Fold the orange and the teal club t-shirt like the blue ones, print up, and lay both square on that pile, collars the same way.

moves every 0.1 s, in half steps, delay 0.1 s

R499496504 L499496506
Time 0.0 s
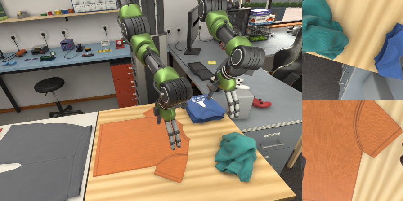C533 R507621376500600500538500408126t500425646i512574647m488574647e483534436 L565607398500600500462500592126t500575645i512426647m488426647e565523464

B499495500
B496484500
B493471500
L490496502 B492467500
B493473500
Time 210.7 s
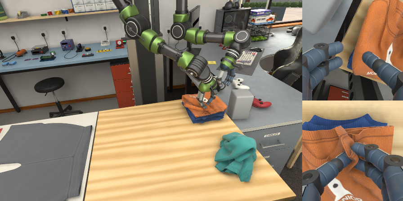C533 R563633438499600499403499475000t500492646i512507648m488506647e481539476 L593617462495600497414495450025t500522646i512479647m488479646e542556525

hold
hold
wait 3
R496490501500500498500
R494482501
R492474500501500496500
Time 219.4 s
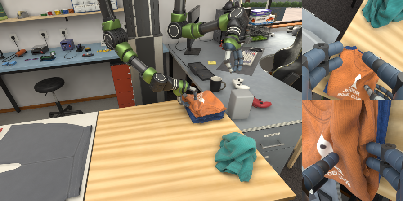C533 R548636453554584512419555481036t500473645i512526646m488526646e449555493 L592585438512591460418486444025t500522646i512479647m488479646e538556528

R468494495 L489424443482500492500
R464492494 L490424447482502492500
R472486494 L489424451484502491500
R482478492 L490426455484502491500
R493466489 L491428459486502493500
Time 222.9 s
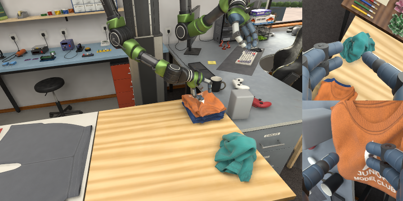C533 R564624450554584512419555481036t500473645i512526646m488526646e458552489 L588551415521577440415484450025t500522646i512479647m488479646e548556518

R537498535
R542502541
R531510538
R519526528
R509542521
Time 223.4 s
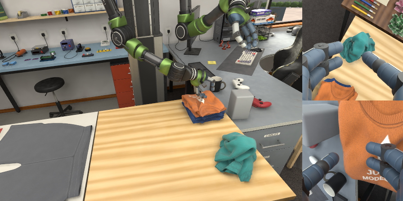C533 R570625455554584512419555481036t500473645i512526646m488526646e461551489 L588551415521577440415484450025t500522646i512479647m488479646e548556518

R505552513
R500550510
R499522506
R499488504
R499460506
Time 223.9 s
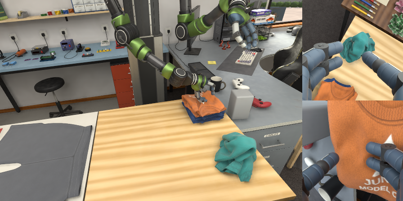C533 R572634458554583512419555481036t500473645i512526646m488526646e466549486 L588551415521577440415484450025t500522646i512479647m488479646e548556518

R500450508
R503454514
R509462521
R521474538
R531480554
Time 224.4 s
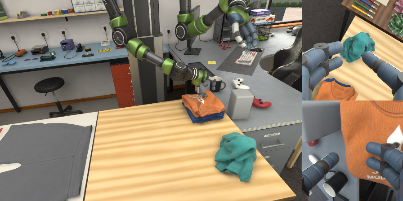C533 R573626459554584512419555481036t500473645i512526646m488526646e462551490 L588551415521577440415484450025t500522646i512479647m488479646e548556518

R537486563
R533490562
R523502548
R514514532
R506534517
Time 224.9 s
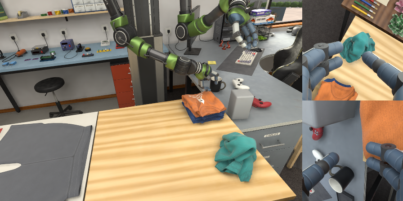C533 R579623470554584512419555481036t500473645i512526646m488526646e463551493 L588551415521577440415484450025t500522646i512479647m488479646e548556518

R503546512
R501554506
R499552504
R499536502
hold
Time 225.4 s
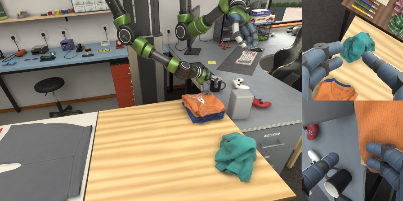C533 R581632473554583512419555481036t500473645i512526646m488526646e469549492 L588551415521577440415484450025t500522646i512479647m488479646e548556518

hold
hold
Rm500501500
hold
hold
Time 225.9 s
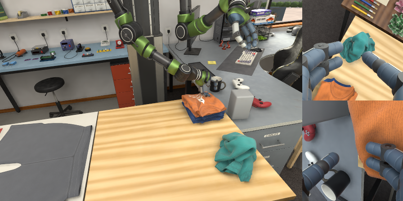C533 R581635473554583512419555481036t500473645i512526646m488526646e471548491 L588551415521577440415484450025t500522646i512479647m488479646e548556518

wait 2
Ri500501500
hold
R496476501m500501501
R493446497
R488422491
R480416484500502498500
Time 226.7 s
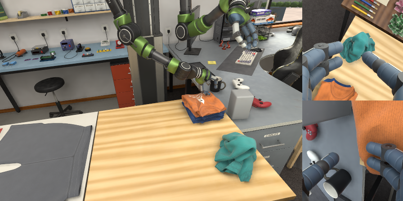C533 R580630473554584512419555481037t500473645i512526646m488527647e468549492 L588551415521577440415484450025t500522646i512479647m488479646e548556518

R471420472500504500500m500499499
R462426460500506500500
R450432442500510502500
R440438428500514502500
R433440415499518504500
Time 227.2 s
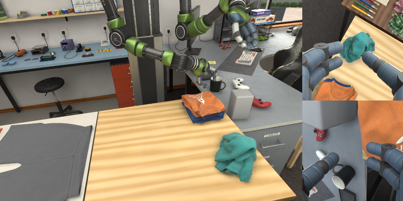C533 R574615465554584510418555485037t500473645i512526646m488526646e457553495 L588551415521577440415484450025t500522646i512479647m488479646e548556518

R429442406499520504500
R430442403499522504500
R434442402499522502500
R441440403499522502500
R442440402499522502500
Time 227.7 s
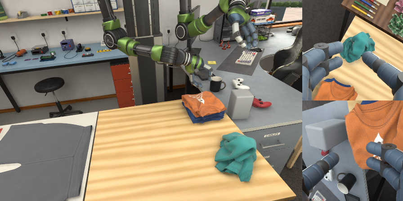C533 R560603445553585502415553496037t500473645i512527646m488526646e448555496 L588551415521577440415484450025t500522646i512479647m488479646e548556518

R444440402500522502500
R446442402500524502500
R450444401500524502500
R454448400499524504500
R462450400499524504500
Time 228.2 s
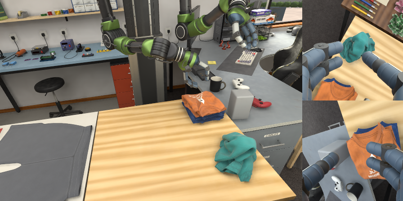C533 R549591424551586494415552510037t500473645i512527646m488526646e447555494 L588551415521577440415484450025t500522646i512479647m488479646e548556518

R469456402499522504500
R478460405500522502500
R483466408500522502500
R487470411500522502500
R492474414499520504500
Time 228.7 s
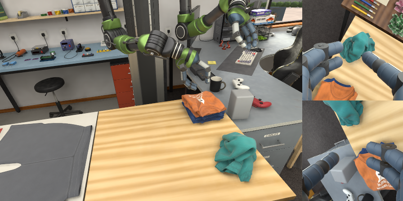C533 R544583404548587487417550524037t500473645i512527646m488526646e451553486 L588551415521577440415484450025t500522646i512479647m488479646e548556518

R496476419499520504500
R499480424499518504500
R501484432501516504500
R500486438500514502500
R500490457500510502500
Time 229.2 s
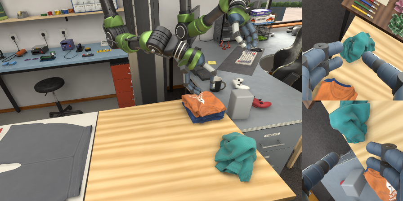C533 R544580388543588481419547535037t500473645i512527646m488526646e456549476 L588551415521577440415484450025t500522646i512479647m488479646e548556518

hold
R499496494
hold
hold
hold
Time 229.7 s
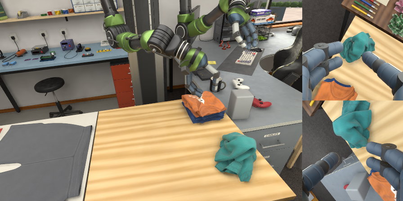C533 R544579383542589480420547537037t500473645i512527646m488526646e458547472 L588551415521577440415484450025t500522646i512479647m488479646e548556518

hold
R498502500 L498502500
R498510500e500510498 L498510500e501510498
R499520502e500522498 L497520503e501522498
R497534503e500536498 L497534503e501536498
R499544502e500546500 L497544503e501546498
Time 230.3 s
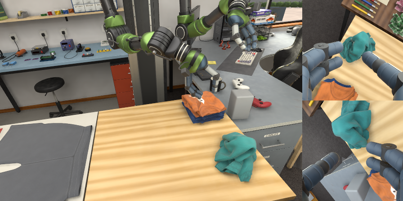C533 R544581383542589480420547537037t500473645i512527646m488526646e458548472 L588554415521577440415484450025t500522646i512479647m488479646e548557518

R499554502e500552498 L499554502e500552500
R499564502e500554500 L499564502e499556502
R499564502e500556500 L499564502e499556502
R499560502e500556500 L499560502e498556500
R498554500e500556498 L499556502e501556498
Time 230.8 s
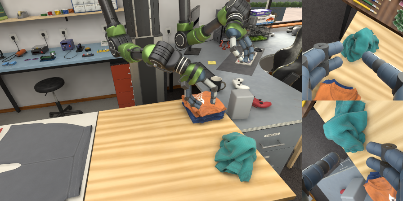C533 R544593383542589480420546537037t500473645i512527646m488526646e458559472 L588566415521577440415484450025t500522646i512479647m488479646e548568519

R498554500e500556498 L499554502e501556498
R498554500e500556498 L496554501e501556498
R497556503e500556500 L496556501e501556498
R499554502e500556500 L496554501e501556498
R497556503e500556500 L499556502e501556498
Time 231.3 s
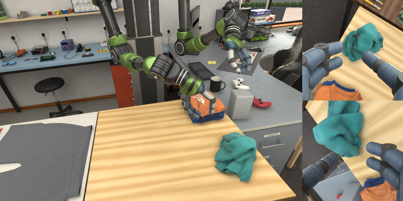C533 R544605383542589480420547537037t500473645i512527646m488526646e458570472 L588577415521577440415484450025t500522646i512479647m488479646e548579519

R499552502e501556498 L499552502e501556498
R499554502e500556498 L499554502e501556498
R499554502e501556498 L499554502e501556498
R498554500e501556498 L499552502e501556498
R498554500e501556498 L499554502e501556498
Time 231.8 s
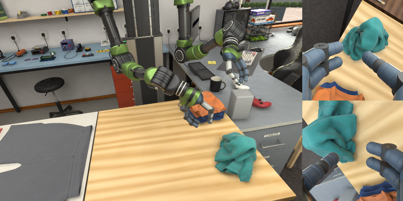C533 R544616383542589480420546537037t500473645i512527646m488526646e458582473 L588589415521577440415484450025t500522646i512479647m488479646e548591519

R498552500e500556498 L499552502e501556498
R499556502e500556500 L499556502e500556500
R499554502e500556500 L499554502e501556498
R499554502e500556500 L496554501e501556498
R499554502e500556498 L496554501e501556498
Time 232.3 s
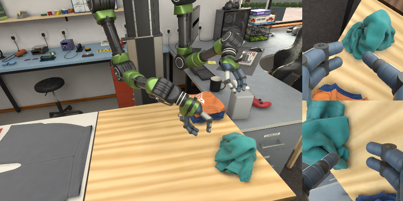C533 R544628383542589480420547537037t500473645i512527646m488526646e458593472 L588600415521577440415484450025t500522646i512479647m488479646e548602519

R499554502e500556498 L496554501e501556498
R498554500e500556498 L499554502e501556498
R498550500e500556498 L499550502e503556497
R498542500e501554498 L499542502e504556493
R499532502e501544498 L499532502e504546493
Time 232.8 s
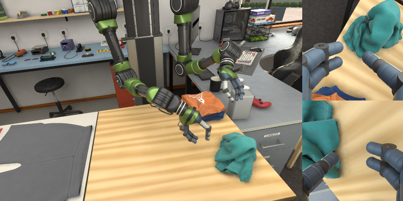C533 R544639383542589480420547537037t500473645i512527646m488526646e458605472 L588611415521577440415484450025t500522646i512479647m488479646e548614519

R499520502e500530498 L499520502e505530495
hold
hold
hold
R501498496501502504500t500503500i500497500m500498500
R506496490504504507500t500504499i500498500 L498500500
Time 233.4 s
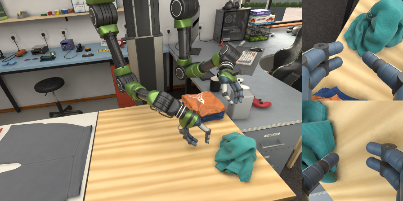C533 R544642383542588480420547537037t500473645i512527646m488526646e458611472 L588615415521577440415484450025t500522646i512479647m488479646e548620518

R512492481507506511500t500502500i500497500
R517492476508506515500t500505499i500497500m500497500
R522492472508508519500t500499500i500501500m500501500
R526492469511508522500t500499500i500500501m500500501
R532496468512508524500i500501500
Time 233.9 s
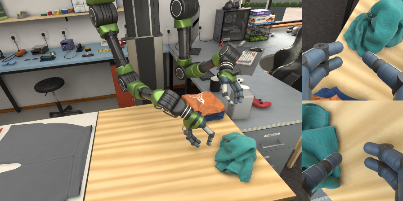C533 R546642379534592482418538542029t500477645i512523646m488523646e463607467 L588615415521577440415484450025t500522646i512479647m488479646e548620518

R534498468514508524500i500499500
R538506469514508524500m500499500
R539512473511508522500
R536520477510506518500
R530526481508504515500
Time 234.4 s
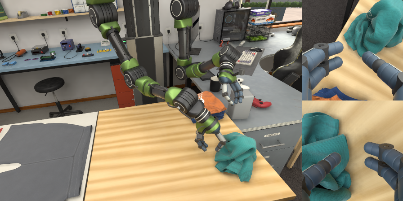C533 R553642373517598490415520550031t500476645i512523647m488524647e475595455 L588615415521577440415484450025t500522646i512479647m488479646e548620518

R524532486
R517534492503500505500
R507526496
R502514500
hold
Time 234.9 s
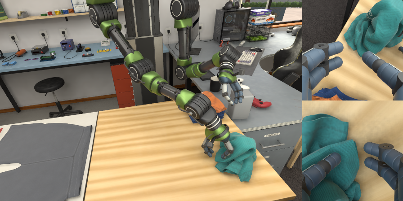C533 R558649370510599494415512551031t500476645i512523647m488524647e483584448 L588615415521577440415484450025t500522646i512479647m488479646e548620518

hold
hold
hold
R496504501
R498510500
R498512500
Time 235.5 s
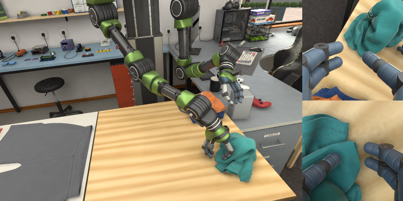C533 R559650370510599494415512551031t500475645i512523647m488524647e483583448 L588615415521577440415484450025t500522646i512479647m488479646e548620518

R498512500
hold
hold
Rt500500501
hold
hold
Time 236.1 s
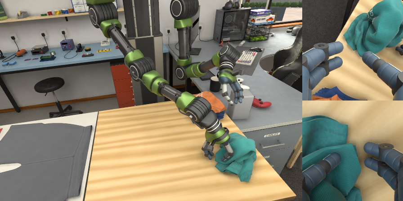C533 R559652369510599494415512551031t500476646i512523647m488523647e484582448 L588615415521577440415484450025t500522646i512479647m488479646e548620518

Rm500501500
R498500500498500499500t500506500i500495500m500495500
R502500500497500497500
R504502499497500495500t500506500i500495500m500495500
R506502499497500495500t500506500i500495500m500495500
R505502497497500495500t500506500i500495500m500495500
R505502497497500495500t500506500i500495500m500495500
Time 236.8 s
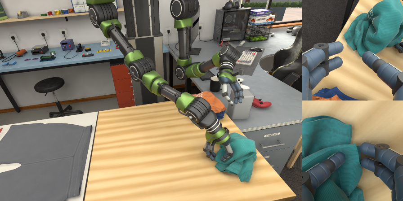C533 R560652369512599492415515551019t500482646i512518647m488518647e483583448 L588615415521577440415484450025t500522646i512479647m488479646e548620518

R507502496496500493500t500506500i500495500m500495500
R505502497496500493500t500506500i500495500m500495500
R504502499497500495500t500505500i500495500m500494500
Rt500505500i500494500m500494500
R500502502t500506499i500493499m500493499
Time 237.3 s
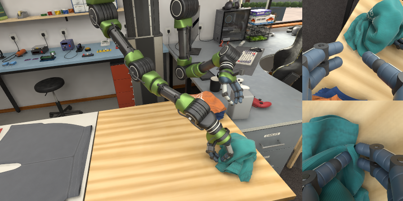C533 R561652367517598490416520551005t500490646i512512647m488512647e483583448 L588615415521577440415484450025t500522646i512479647m488479646e548620518

Rt500501500i500493499m500492499
Ri500492499m500492499
Ri500492498m500497498
Ri500491498m500498498
Rt500507497i500494497m500493497
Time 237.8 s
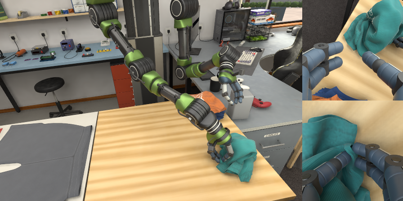C533 R562652367517598489416520551002t500490647i512508648m488509648e483582448 L588615415521577440415484450025t500522646i512479647m488479646e548620518

Rt500512495i500490495m500488496
R497502503500500500500t500517492i500486493m500484494
Rt500517491i500486493
hold
Rt500516492
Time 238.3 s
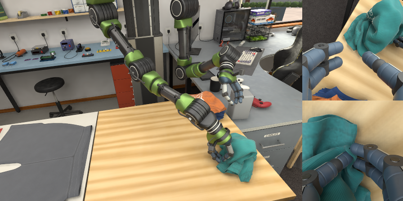C533 R562652367517598489416521551000t500492645i512505647m488507647e483583448 L588615415521577440415484450025t500522646i512479647m488479646e548620518

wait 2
R495492505500500498500
R493480506497500497500
R489464507496500493500
R489450507494500491500
R486442509493500487500
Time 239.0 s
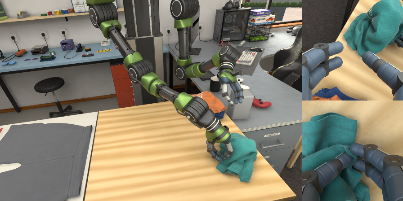C533 R561649368520597488417523550000t500492645i512505647m488506647e482586450 L588615415521577440415484450025t500522646i512479647m488479646e548620518

R482438510491500488500
R478440511491500486500
R476444510493500487500
R478454509493500487500
R481464508496500491500
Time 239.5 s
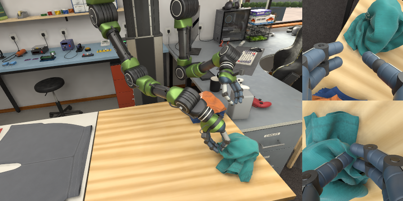C533 R558637369528594482419533549000t500492645i512505647m488506647e475595456 L588615415521577440415484450025t500522646i512479647m488479646e548620518

R487478505
hold
R497496503500500498500
hold
hold
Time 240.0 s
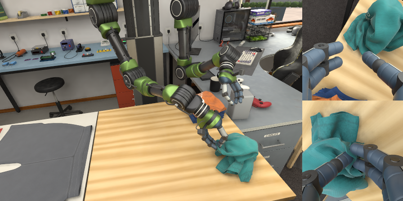C533 R556634370532593481421537548000t500492645i512505647m488506647e472598458 L588615415521577440415484450025t500522646i512479647m488479646e548620518

hold
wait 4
R494488501498500499500
R491476504497500497500
R485462506497500495500
R479450507496500493500
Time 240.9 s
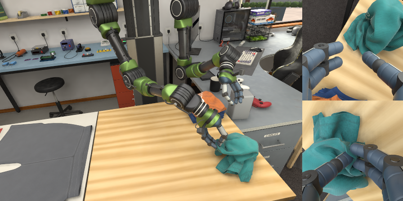C533 R556632370533592480421538548000t500492645i512505647m488506647e472599458 L588615415521577440415484450025t500522646i512479647m488479646e548620518

R475440508496500493500
R469436509494500491500
R466430512493500489500
R460428513493500489500m500487494
R456426514493500487500
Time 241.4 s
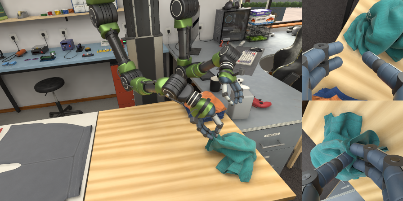C533 R551620371538589476424545546000t500492645i512505647m488506647e468602460 L588615415521577440415484450025t500522646i512479647m488479646e548620518

R452426513493500487500
R446428515493500487500
R444430515493500487500
R440432516493500487500
R440436514493500487500
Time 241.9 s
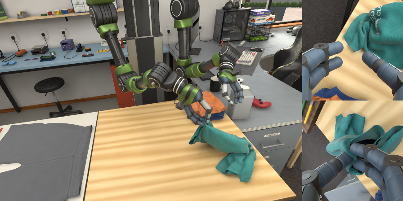C533 R541605374546584472428554544000t500492645i512505647m488506647e462606463 L588615415521577440415484450025t500522646i512479647m488479646e548620518

R438442514493500489500
R440448514493500489500
R444454513494500491500
R448460514494500491500
R455468510496500493500
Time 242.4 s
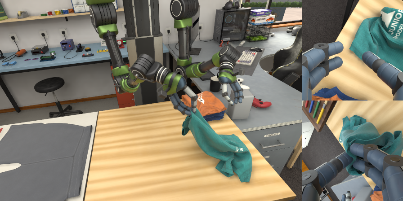C533 R529594376552579468432561541000t500492645i512505647m488506647e456609466 L588615415521577440415484450025t500522646i512479647m488479646e548620518

R463474511497500495500
R477482505
hold
R495496503
hold
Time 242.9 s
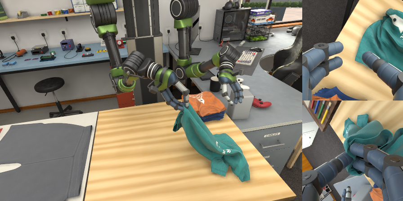C533 R524590378554577466434564540000t500492645i512505647m488506647e453610467 L588615415521577440415484450025t500522646i512479647m488479646e548620518

hold
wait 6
R498494500 L499494502
R498486500e500488498 L499488502e500488500
R498476500e500476498 L499476502e500476500
R499464502e498462500 L499464502e500462500
